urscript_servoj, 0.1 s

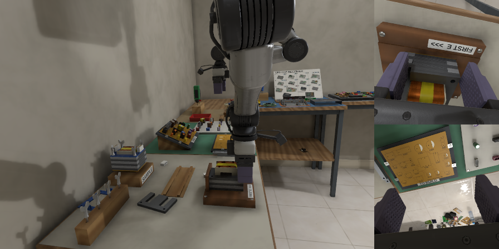R joints -42 9 1 139 7 -97 6, 143 -260 253, 0 0 -100, 1 -100 0, 94. L joints -19 47 -73 106 -7 -57 88, -11 238 71, 0 0 -100, -10 99 0, 70. Torso joints 655. Base. Camera -59 857 379, 32 -92 -25, -95 -31 -7
servoj([-0.7282, 0.1487, 0.0138, 2.4298, 0.1221, -1.6927, 0.0991]) # right
rq_move(0) # right
servoj([-0.3286, 0.8265, -1.2720, 1.8512, -0.1203, -0.9881, 1.5360]) # left
rq_move(66) # left
set_torso([0.655])
set_base([0.000, 0.000, 0.0000])

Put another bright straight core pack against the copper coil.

servoj([-0.3363, 0.8322, -1.2718, 1.8633, -0.1273, -0.9939, 1.5403]) # left
rq_move(42) # left
set_base([0.000, 0.000, 0.0002])
